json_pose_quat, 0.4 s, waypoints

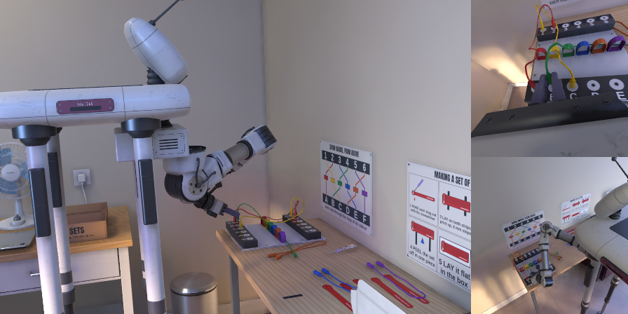R 483 383 85, 85 14 -50, 15 -99 -1, 10. Base. Camera 43 -1409 608, 24 96 -16, 97 -25 -5
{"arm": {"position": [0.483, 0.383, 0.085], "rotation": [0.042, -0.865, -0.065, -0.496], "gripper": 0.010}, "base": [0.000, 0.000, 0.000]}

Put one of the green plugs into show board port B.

{"arm": {"position": [0.483, 0.383, 0.076], "rotation": [0.040, -0.862, -0.066, -0.501], "gripper": 0.000}}
